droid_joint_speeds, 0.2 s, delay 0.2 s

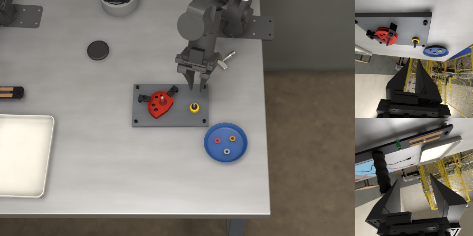R joints -20 -49 148 32 64 -13, 289 -316 115, 79 17 -59, -13 99 10, 75. L joints 23 -39 146 32 98 9, 282 223 87, 66 -13 -74, 19 98 -1, 20. Camera 897 286 1273, -41 -8 -91, -9 100 -5

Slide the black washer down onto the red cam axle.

[0.00, 0.00, 0.00, 0.00, 0.00, 0.00, 0.00, 0.00, 0.02, 0.04, -0.06, 0.00, 0.00, 0.74]
